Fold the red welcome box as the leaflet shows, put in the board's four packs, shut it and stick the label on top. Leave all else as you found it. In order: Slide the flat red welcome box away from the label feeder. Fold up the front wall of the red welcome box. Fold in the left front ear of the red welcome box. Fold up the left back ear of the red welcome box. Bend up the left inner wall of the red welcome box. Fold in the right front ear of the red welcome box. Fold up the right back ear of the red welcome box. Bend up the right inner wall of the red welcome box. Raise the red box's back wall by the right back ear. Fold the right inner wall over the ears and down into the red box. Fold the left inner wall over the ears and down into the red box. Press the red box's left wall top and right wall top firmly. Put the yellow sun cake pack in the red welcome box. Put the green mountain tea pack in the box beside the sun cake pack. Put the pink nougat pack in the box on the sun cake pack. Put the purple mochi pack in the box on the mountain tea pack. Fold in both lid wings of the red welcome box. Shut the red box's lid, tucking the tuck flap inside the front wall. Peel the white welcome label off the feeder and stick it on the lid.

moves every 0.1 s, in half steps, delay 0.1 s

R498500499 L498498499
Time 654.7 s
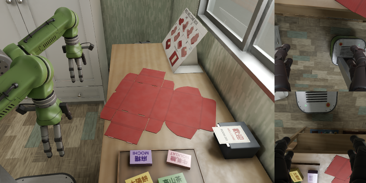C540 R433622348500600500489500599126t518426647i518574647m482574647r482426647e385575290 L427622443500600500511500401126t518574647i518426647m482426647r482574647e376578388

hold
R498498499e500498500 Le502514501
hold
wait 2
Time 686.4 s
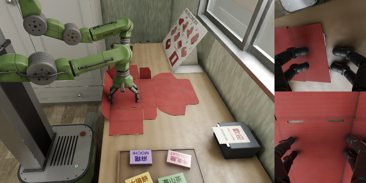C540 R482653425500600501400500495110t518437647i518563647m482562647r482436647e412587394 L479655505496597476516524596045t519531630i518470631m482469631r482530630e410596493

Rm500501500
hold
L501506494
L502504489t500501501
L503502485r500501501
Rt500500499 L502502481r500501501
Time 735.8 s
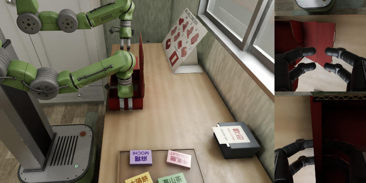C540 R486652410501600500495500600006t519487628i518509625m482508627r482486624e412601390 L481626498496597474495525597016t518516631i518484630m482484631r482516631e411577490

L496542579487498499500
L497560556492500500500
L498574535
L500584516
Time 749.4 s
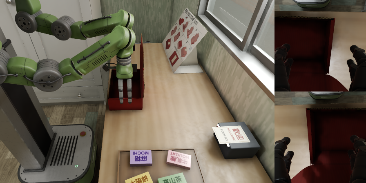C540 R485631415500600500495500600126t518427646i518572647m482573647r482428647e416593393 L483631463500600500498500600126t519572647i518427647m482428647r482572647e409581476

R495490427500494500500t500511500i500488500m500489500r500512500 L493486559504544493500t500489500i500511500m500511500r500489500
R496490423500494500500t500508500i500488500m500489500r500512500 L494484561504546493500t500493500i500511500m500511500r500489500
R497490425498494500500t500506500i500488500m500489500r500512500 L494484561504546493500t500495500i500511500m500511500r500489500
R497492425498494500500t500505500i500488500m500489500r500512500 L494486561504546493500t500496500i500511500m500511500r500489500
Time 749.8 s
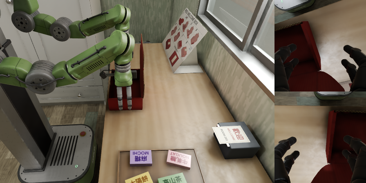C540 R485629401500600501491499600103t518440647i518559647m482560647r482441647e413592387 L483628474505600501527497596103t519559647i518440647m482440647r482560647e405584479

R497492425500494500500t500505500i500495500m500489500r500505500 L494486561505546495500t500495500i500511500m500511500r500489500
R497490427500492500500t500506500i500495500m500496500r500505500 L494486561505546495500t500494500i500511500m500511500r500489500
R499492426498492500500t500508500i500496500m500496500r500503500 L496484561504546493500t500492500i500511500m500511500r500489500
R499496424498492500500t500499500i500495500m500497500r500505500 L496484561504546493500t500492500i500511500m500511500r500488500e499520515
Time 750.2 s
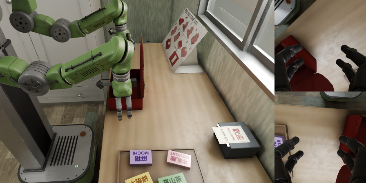C540 R484627382500600501485499599085t518448647i518549647m482548647r482451647e412590383 L482625490511599501562492578081t519552647i518455647m482455647r482545647e402587482

R503498423498492499500t500508500i500481498m500481498r500519498 L494486561504546493500t500491500i500511500m500510500r500490500
R505502425498490499500t500501500i500499500m500499500r500501500 L494486561504544493500t500491500i500505500m500505500r500495500
R505504427498490500500t500507500i500495500m500494500r500505500 L494484561504544493500t500492500i500505500m500504500r500496500
R503506425498490500500t500501500i500509501m500508501r500491501 L496484561504546493500t500498500i500502500
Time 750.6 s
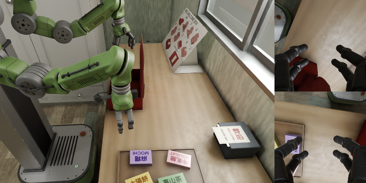C540 R485627365500600500478500598070t518453647i518539646m482539647r482461646e413589378 L481621503517599499584486552060t519541647i518465647m482465647r482535647e402590486

R505506425500488498500m500505500 L496486561504546493500t500494499i500513498m500513498r500487498
R505506427500488498500 L494486561504546493500t500498500i500501500m500501500r500499500
R505506427498488500500 L494484561506546492500t500495500i500499500m500499500r500501500
R506504429498488500500 L495484559505544495500
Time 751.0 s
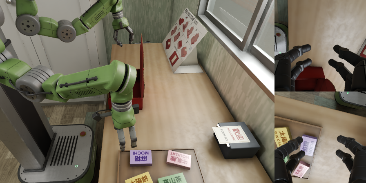C540 R487629351500600501470499596075t518454647i518545647m482545647r482455647e416588372 L480619515521598496595481523048t519536646i518472646m482472646r482528646e403591491

R502502454 L497490538503528497500
R498500484
hold
hold
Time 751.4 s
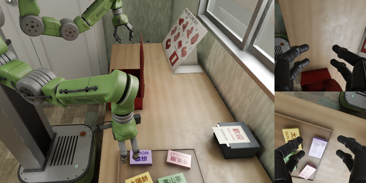C540 R488630340499600500465500594075t518454647i518546647m482546647r482454647e419587368 L480617523522597493597478502050t519534647i518467647m482467647r482532647e405591495

hold
hold
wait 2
B501497500
B506486500
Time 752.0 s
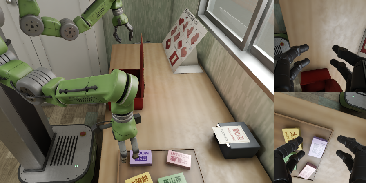C540 R488630341500600500465500594076t518454647i518546647m482546647r482454647e419587369 L480617523522597494597478502050t519533647i518467647m482467647r482533647e405591495

B514472500
R502506491502498500500 B519462500
B521458500
B519461500
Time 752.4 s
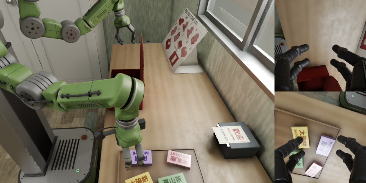C540 R491628334500600499465501594076t518454647i518546647m482546647r482454647e424587358 L484617517523597493597477503050t519533647i518467647m482467647r482533647e411591485

L497500503 B514471500
R492490510 B507486500
hold
hold
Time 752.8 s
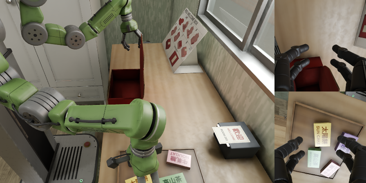C540 R501631316500600501465499594076t518454647i518546647m482546647r482454647e431587346 L494617499522597495598478502050t519533647i518467647m482467647r482533647e418591472

hold
L503498493
hold
hold
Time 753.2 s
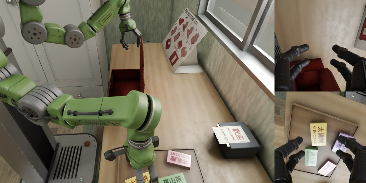C540 R500629319500600500465500594076t518454647i518546647m482546647r482454647e431587347 L492617502523597493597478503050t519533647i518467647m482467647r482533647e418591473

hold
hold
hold
R499534502
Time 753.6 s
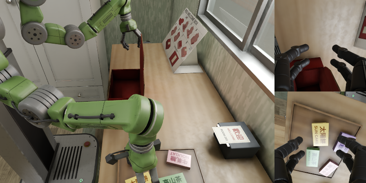C540 R500630318500600500465500594076t518454647i518546647m482546647r482454647e431587346 L493617501522597494597478502050t519533647i518467647m482467647r482533647e418591472

R499572502
R499576502
R498562500
R498552500
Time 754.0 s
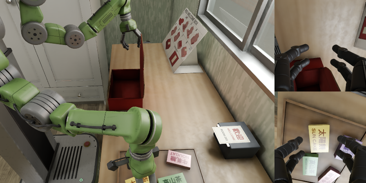C540 R500641319499600500465499594076t518454647i518546647m482546647r482454647e430593347 L493617501522597494597478503050t519533647i518467647m482467647r482533647e418591473

R498544500
R498524500
R498506500
hold
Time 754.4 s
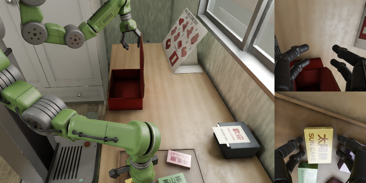C540 R500651319500600500465500594076t518454647i518546647m482546647r482454647e429598347 L493617501522597494597478503050t519533647i518467647m482467647r482533647e418591472

hold
Rt500503500i500498500m500498500r500502500
Rt500505500i500496500m500496500r500504500
hold
Rt500505500i500495500m500495500r500505500
Rt500505500i500495500m500495500r500505500
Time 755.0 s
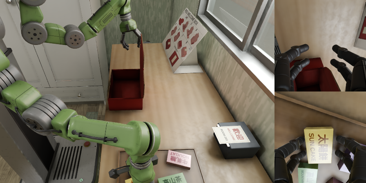C540 R500651319500600500465500594068t518459647i518543647m482543647r482457647e429598347 L493617501522597494597478503050t519533647i518467647m482467647r482533647e418591472

Rt500505500i500495500m500495500r500505500
Rt500505500i500495500m500495500r500505500
Rt500505500i500495500m500495500r500505500
Rt500505500i500495500m500495500r500505500
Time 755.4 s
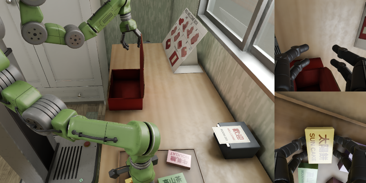C540 R500651319500600500465500594057t518464647i518537647m482537647r482463647e429598347 L493617501522597494597478503050t519533647i518467647m482467647r482533647e418591472

Rt500505500i500495500m500495500r500505500
Rt500500499i500500499m500499500r500501500
Rt500504499i500494499m500494499r500505499
Rt500508498i500488498m500489498r500511498
Rt500511498i500484497m500485497r500515497
R498496500
R498486500i500486497
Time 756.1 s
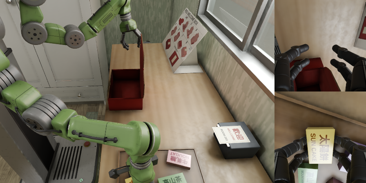C540 R500651319500600500465500594050t518468646i518534647m482533647r482467647e429598347 L493617501522597494597478503050t519533647i518467647m482467647r482533647e418591472

R498472500
R498462500
R498454500
R498446500
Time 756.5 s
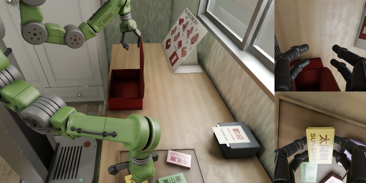C540 R500644319500600500465500594050t518468646i518534646m482533647r482467647e429596347 L493617501522597494597478503050t519533647i518467647m482467647r482533647e418591472

R498444500
R500464500
hold
hold
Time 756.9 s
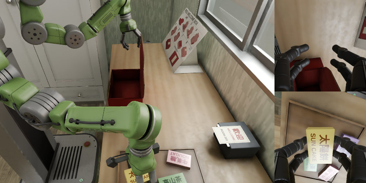C540 R500636319500600500465500594050t518468646i518534646m482533647r482467647e430591347 L493617501522597494597478503050t519533647i518467647m482467647r482533647e418591472

R490486545500506500500
R483470594500512500500
R483468613500514500500
R490474615500516500500e480486538 Le502502500
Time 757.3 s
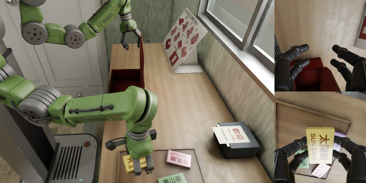C540 R498632332500600500470500595050t518468646i518534646m482533647r482467647e427591351 L493617501522597494597478503050t519533647i518467647m482467647r482533647e418591472

R494480616500516500500
R492486617502516500500
R481488613502516500500
R471488612501514498500
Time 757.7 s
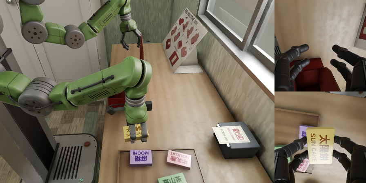C540 R496628357501600499482501598050t518468646i518534646m482533647r482467647e423590359 L493617501522597494597478503050t519533647i518467647m482467647r482533647e418591473

R464490611503512497500
R464492609504512499500
R472496609502510500500
R482500609502506500500
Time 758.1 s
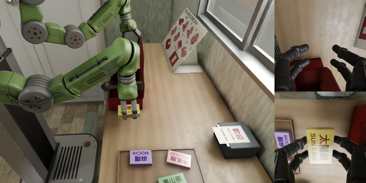C540 R489626382502600499491501600050t518468646i518534646m482533647r482467647e418592364 L493617501522597494597478503050t519533647i518467647m482467647r482533647e418591473

R490500607502504501500
R491500609
R489500609502502501500
R488500608
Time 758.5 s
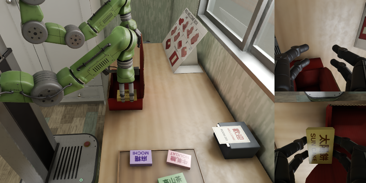C540 R487627406502600499494501600050t518468646i518534646m482533647r482467647e422593372 L493617501522597494597478503050t519533647i518467647m482467647r482533647e418591473

R490500607502502501500
R493500609
R496500608502502501500
R499504601
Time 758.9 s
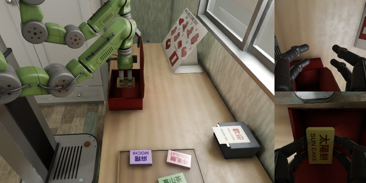C540 R485627427501600499496501600050t518468646i518534646m482533647r482467647e428592384 L493617501522597494597478503050t519533647i518467647m482467647r482533647e418591472

R503518583502502500500
R502536563
R503554540
R503568522
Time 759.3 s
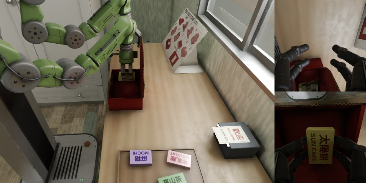C540 R486633447500600499497501600050t518468646i518534646m482533647r482467647e434594395 L493617501522597494597478503050t519533647i518467647m482467647r482533647e418591472

R502570510
R503566503
R502552501
R500536498
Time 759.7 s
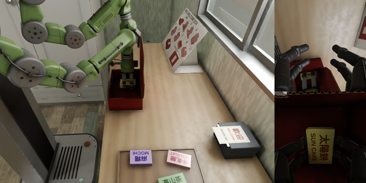C540 R486649450500600499497501600050t518468646i518534646m482533647r482467647e433599396 L493617501522597494597478503050t519533647i518467647m482467647r482533647e418591472

R499518496
hold
R500500498
hold
Rt500507499i500490499m500490498r500510498
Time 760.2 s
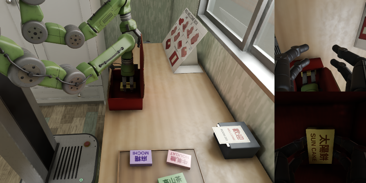C540 R486652450500600500497500600050t518468646i518534646m482533647r482467647e433600396 L493617501522597494597478503050t519533647i518467647m482467647r482533647e418591472

Rt500502500i500497500m500497500r500503500
Rt500499500i500501500m500501500r500499500
Rt500499500i500501500m500501500r500499500
Rt500498500i500502500m500502500r500498500
Rt500498500i500502500m500502500r500498500
Rt500494500i500505500m500505500r500495500
Rt500492500i500507500m500507500r500491500
Ri500505500r500490500
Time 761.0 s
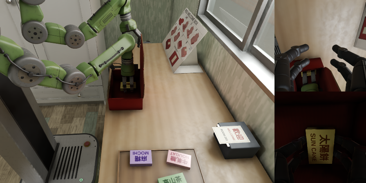C540 R487652450500600500497500600060t518462647i518538647m482537647r482463647e433600396 L493617501522597494597478503050t519533647i518467647m482467647r482533647e418591472

Rr500491499
R500494498
R500466498r500499500
R497436497r500503500
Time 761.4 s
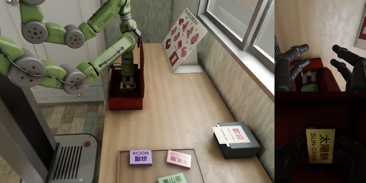C540 R487651450500600500497500600069t518457647i518542647m482542647r482454646e433600396 L493617501522597494597478503050t519533647i518467647m482467647r482533647e418591472

R496420493
R494416485r500503500
R494424464
R494438438498498500500
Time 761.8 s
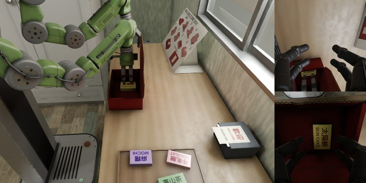C540 R486634448501600501497499600069t518457647i518542647m482542647r482457646e434597396 L493617501522597494597478503050t519533647i518467647m482467647r482533647e418591472

R495464407
R495484384498496500500
R497494375
R497498373498496500500
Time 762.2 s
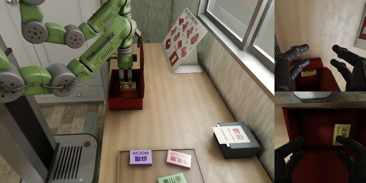C540 R485627427501600500495500600069t518457647i518542647m482542647r482457646e429593385 L493617501522597494597478503050t519533647i518467647m482467647r482533647e418591472

R497498373498494500500
R499498375
R501498374498496500500
R504498376498496500500
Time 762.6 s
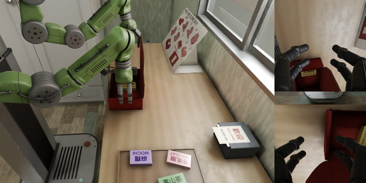C540 R485627400501600501492499600069t518457647i518542647m482542647r482457646e420593371 L493617501522597494597478503050t519533647i518467647m482467647r482533647e418591473

R513498380498496499500
R524500383498494500500
R540502388496494501500
R553504393498496500500
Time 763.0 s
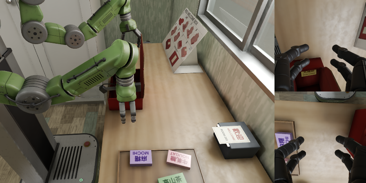C540 R490626374501600501488499599069t518457647i518542647m482542647r482457646e417592363 L493617501523597494597478503050t519533647i518467647m482467647r482533647e418591473

R564506395498494500500
R570506395498494500500
R571504399498494500500
R571504399498494499500
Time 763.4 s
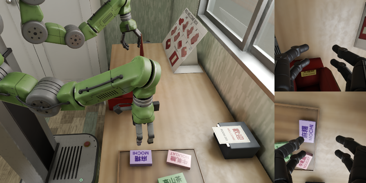C540 R504628352500600501484499599069t518457647i518542647m482542647r482457646e429589358 L493617501523597494597478503050t519533647i518467647m482467647r482533647e418591473

R571504399498494499500
R569504400498494499500
R571504399497494497500
R566502404499494496500
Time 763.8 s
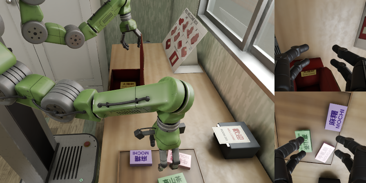C540 R520629330499600500479499598069t518457647i518542647m482542647r482457646e446585349 L493617501523597494597478503050t519533647i518467647m482467647r482533647e418591473

R540500441
R513498478
R500498498
hold
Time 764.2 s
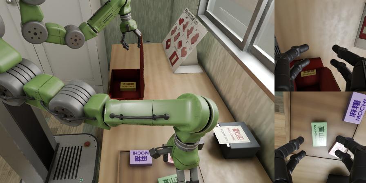C540 R528629319500600501477499597069t518457647i518542647m482542647r482457646e455580342 L493617501522597494597478503050t519533647i518467647m482467647r482533647e418591472

hold
hold
R500538498
R500572498
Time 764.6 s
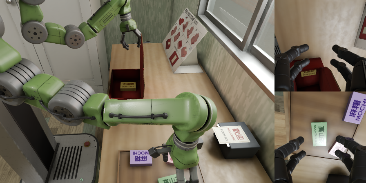C540 R527629320500600500477500597069t518457647i518542647m482542647r482457646e455580342 L493617501522597494597478503050t519533647i518467647m482467647r482533647e418591472

R500574498
R500562500
R498554500
R498544500
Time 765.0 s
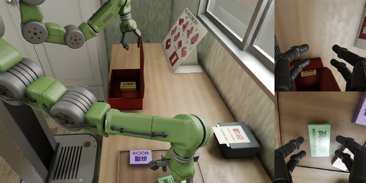C540 R528646319500600500477500597069t518457647i518542647m482542647r482457646e454586342 L493617501522597494597478503050t519533647i518467647m482467647r482533647e418591472

R498524499
R498506500
hold
hold
Rt500505500i500495500m500495500r500505500
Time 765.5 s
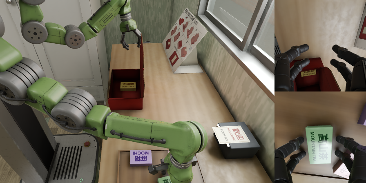C540 R528651319500600500477500597069t518457647i518542647m482542647r482457646e454588342 L493617501522597494597478503050t519533647i518467647m482467647r482533647e418591472

hold
Rt500505500i500495500r500505500
Rt500505500i500495500m500495500r500505500
Rt500505500i500495500m500495500r500505500
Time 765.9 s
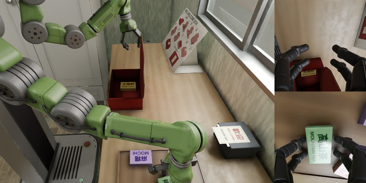C540 R528651319500600500477500597060t518462647i518538647m482538647r482462646e454588342 L493617501522597494597478503050t519533647i518467647m482467647r482533647e418591472

Rt500505500i500495500m500495500r500505500
Rt500505500i500495500m500495500r500505500
Rt500505500i500495500m500495500r500505500
Rt500501500i500499500m500495500r500505500
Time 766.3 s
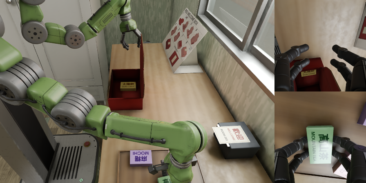C540 R528651319500600500477500597050t518468647i518533647m482533647r482467647e454588342 L493617501522597494597478503050t519533647i518467647m482467647r482533647e418591472

Rt500502499i500497499m500497499r500502499
Rt500506498i500491498m500492498r500507498
Rt500510498i500486497m500487497r500512498
R498492500t500511498i500485497m500486497r500514497
R498478500i500486497
R498466500
R498458500
